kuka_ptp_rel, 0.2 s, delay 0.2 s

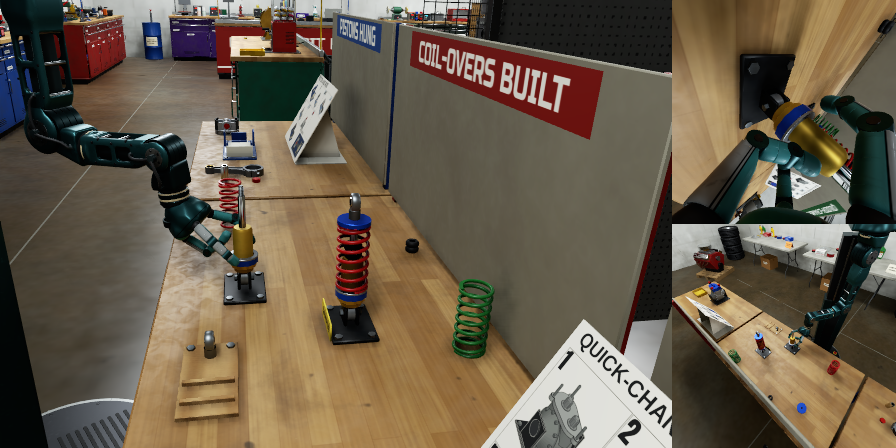R joints 60 -7 100 2 -85 -10, 292 -316 72, 49 -57 -67, 42 -51 75, 78, tips 0 30 107, 49 28 153, -49 28 153. Torso joints 808. Base. Camera -209 -1233 566, 60 71 -38, 77 -64 3

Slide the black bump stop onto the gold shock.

PTP_REL {A1 0.76, A2 -3.05, A3 4.01, A4 0.10, A5 -0.93, A6 -0.73}
